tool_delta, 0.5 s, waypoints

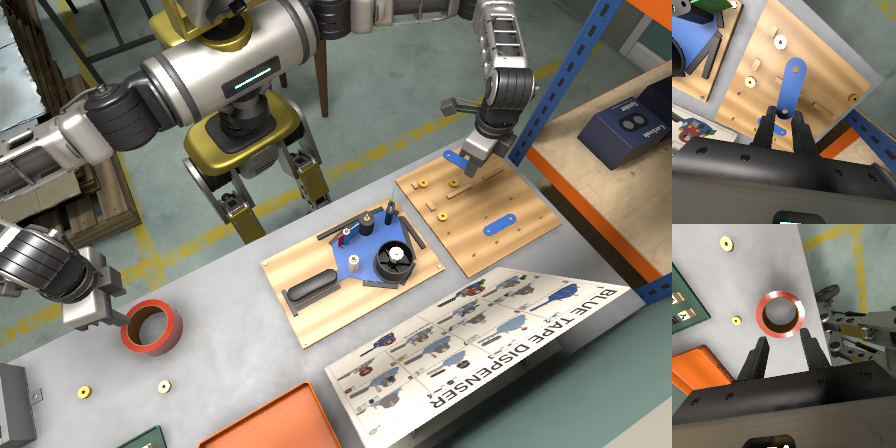R -393 655 187, 0 100 0, -36 0 93, 44. L 262 678 479, 1 100 0, 65 0 76, 23. Base. Camera 1659, -3 89 46, 100 3 0

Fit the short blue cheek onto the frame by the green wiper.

R499500501501500499500 L549419499502499608494 B500500500
